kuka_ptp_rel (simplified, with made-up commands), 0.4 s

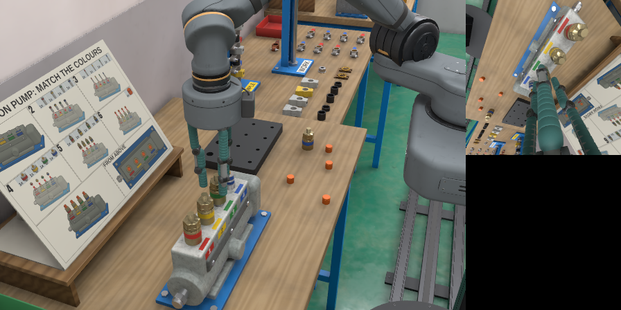R joints 28 -77 40 81 -19 70 -135, 484 247 943, 0 0 -100, 26 96 0, 37. Torso joints 750. Base. Camera 182 950 1512, 30 -78 -56, -94 -34 -3

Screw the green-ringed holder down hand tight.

GRIP(18.0)
